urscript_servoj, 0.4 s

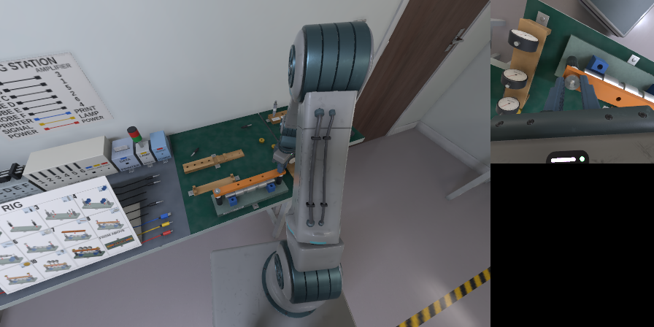R joints 3 26 -10 125 10 30 -64, 455 -83 133, 0 0 -100, -68 73 0, 22. Torso joints 567. Base. Head -9 52. Camera -2 139 772, 61 -9 -78, -15 -99 0
servoj([0.0520, 0.4569, -0.1827, 2.1779, 0.1662, 0.5210, -1.1099])
rq_move(204)
set_torso([0.567])
set_base([0.000, 0.000, 0.0000])
set_head([-0.1487, 0.8999])

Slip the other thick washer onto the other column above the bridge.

servoj([0.0573, 0.4724, -0.1767, 2.1791, 0.1709, 0.5044, -1.1141])
rq_move(255)
set_base([0.000, 0.000, 0.0001])
set_head([-0.1463, 0.8999])
